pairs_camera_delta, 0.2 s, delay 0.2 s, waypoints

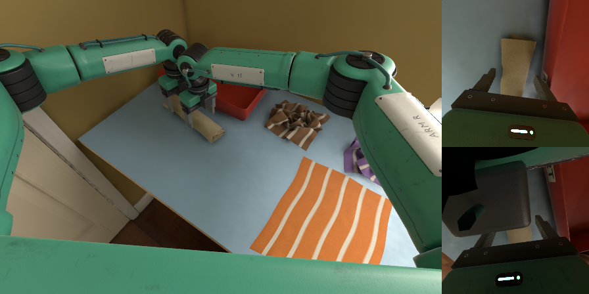R -67 -102 725, 0 58 81, 71 -57 41, 86. L -142 -163 773, -1 59 81, 71 -56 42, 86. Base. Head 4 54. Camera 574, 0 -58 -81

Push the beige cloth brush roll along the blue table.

R: position x=+0 y=+9 z=+14 rotation rx=+0.1 ry=+0.0 rz=+0.1 | L: position x=+1 y=+9 z=+12 rotation rx=+0.1 ry=+0.0 rz=+0.0 | base forward=+0 left=+0 turn_left=-0.1
